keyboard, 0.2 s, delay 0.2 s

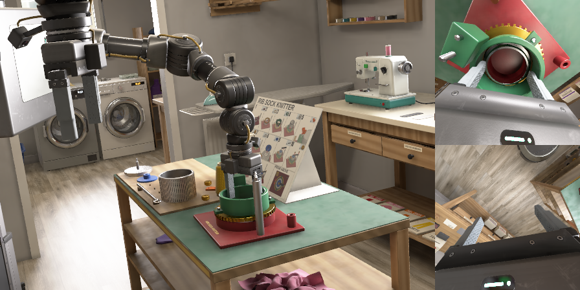R -214 131 820, 0 100 0, 8 0 100, 110. L 23 476 1451, 0 100 0, 69 0 -73, 89. Base. Camera 557, -2 22 98, 99 10 0

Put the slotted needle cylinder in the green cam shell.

L> r26 x3
